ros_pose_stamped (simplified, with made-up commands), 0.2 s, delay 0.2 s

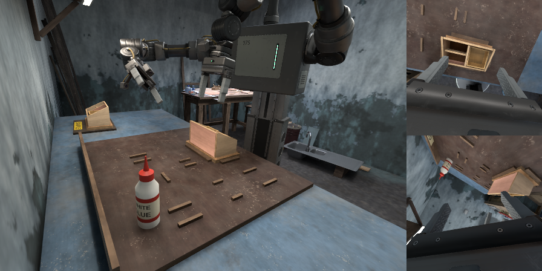R 567 -182 201, 22 84 -50, -78 -16 -61, 104. L 456 -5 201, 20 -6 -98, -29 -96 0, 100. Base. Camera 990 380 292, -75 -57 -33, -62 78 5
right_pose: {position: {x: 0.5667, y: -0.1825, z: 0.2014}, orientation: {x: -0.750, y: 0.433, z: 0.132, w: 0.482}}
right_gripper: {position: 0.1039}
left_pose: {position: {x: 0.4564, y: -0.0052, z: 0.2012}, orientation: {x: 0.984, y: -0.146, z: 0.103, w: 0.015}}
left_gripper: {position: 0.1004}
base: {forward: 0.0000, left: 0.0000, turn_left: 0.000}

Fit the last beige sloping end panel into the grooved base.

right_pose: {position: {x: 0.5669, y: -0.1826, z: 0.2013}, orientation: {x: -0.750, y: 0.433, z: 0.132, w: 0.482}}
left_pose: {position: {x: 0.4573, y: -0.0042, z: 0.2050}, orientation: {x: 0.984, y: -0.146, z: 0.103, w: 0.014}}
